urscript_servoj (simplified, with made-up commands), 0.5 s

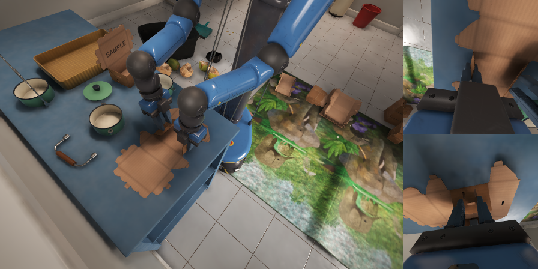R joints -20 19 77 15 -92 -73, 527 1 43, -2 28 -96, -100 -7 0, 30. L joints -11 15 82 0 -96 16, 526 120 27, 0 0 -100, 8 -100 0, 5. Torso joints 704. Base. Camera 769 309 593, -46 -27 -85, -64 76 10
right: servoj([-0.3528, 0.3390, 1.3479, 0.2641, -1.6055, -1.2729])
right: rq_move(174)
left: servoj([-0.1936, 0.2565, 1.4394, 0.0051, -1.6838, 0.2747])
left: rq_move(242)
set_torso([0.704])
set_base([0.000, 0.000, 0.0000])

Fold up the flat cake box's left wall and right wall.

right: servoj([-0.3828, 0.3095, 1.5495, -0.0077, -1.8557, -1.2651])
right: rq_move(255)
left: servoj([-0.1944, 0.2575, 1.4372, 0.0057, -1.6842, 0.2751])
left: rq_move(255)
set_base([0.000, 0.000, -0.0001])
